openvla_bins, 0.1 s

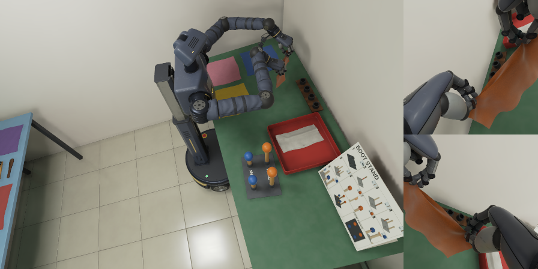R 468 -369 1610, 33 53 78, 93 -6 -36, 0, tips 18 48 121, 23 61 125, 7 55 124, -10 43 56, -22 42 51. L 538 -511 1692, 34 53 78, -75 -35 56, 0, tips 17 -47 121, 24 -60 126, 5 -57 123, -10 -43 56, -22 -42 51. Base. Camera 1489, -21 -50 -84

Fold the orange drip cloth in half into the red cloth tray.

128 128 128 128 128 128 0 128 128 128 128 128 128 128 128 128 128 128 128 128 128 128 128 128 127 128 128 128 0 128 128 128 128 128 128 128 128 128 128 128 128 128 128 128 128 128 118
